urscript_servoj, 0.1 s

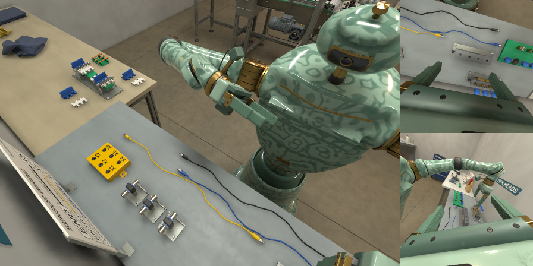R joints 129 72 -87 135 -29 28 -88, 378 -83 1216, 14 99 -8, 77 -6 64, 110. L joints 135 33 -98 82 162 -130 97, 539 193 1113, 0 0 -100, 0 100 0, 110. Torso joints 223. Base. Camera 682 -21 1531, -47 -38 -79, -61 79 -2
servoj([2.2459, 1.2647, -1.5157, 2.3587, -0.5083, 0.4874, -1.5384]) # right
rq_move(0) # right
servoj([2.3626, 0.5789, -1.7135, 1.4311, 2.8276, -2.2604, 1.6856]) # left
rq_move(0) # left
set_torso([0.223])
set_base([0.000, 0.000, 0.0000])

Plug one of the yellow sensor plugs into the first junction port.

servoj([2.2448, 1.3142, -1.5550, 2.3799, -0.2711, 0.1699, -1.3607]) # right
servoj([2.3654, 0.5788, -1.7140, 1.4310, 2.8303, -2.2621, 1.6867]) # left
set_torso([0.222])
set_base([0.000, 0.000, -0.0001])
